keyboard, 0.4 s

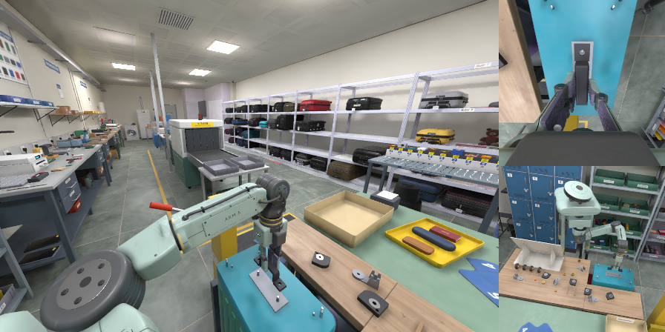R 60 428 405, 0 100 0, -84 0 -54, 21. Base. Head 37 17. Camera 535, 0 29 96, 100 0 0

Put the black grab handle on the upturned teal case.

> a1 f21 w3 x11
